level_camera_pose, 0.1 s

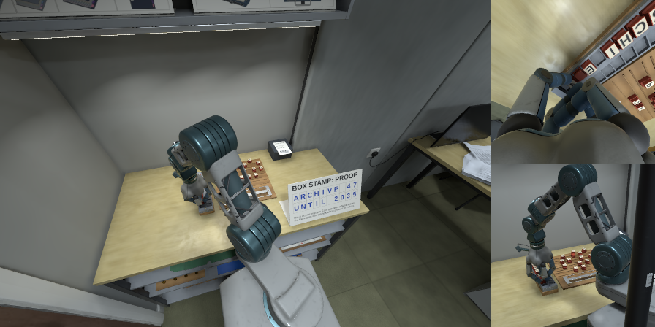R -209 698 451, 7 100 2, 96 -7 26, 13, tips 0 -16 157, -23 0 97, 0 16 158, 15 0 129. Base. Camera 753, 0 71 70, 100 0 0
R448674363507600502596493526013t500500500i500500500m500500500r500500500 B500500500

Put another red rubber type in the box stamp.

R448674363507600502596493526023t500494500i499500502m500506500r503500497
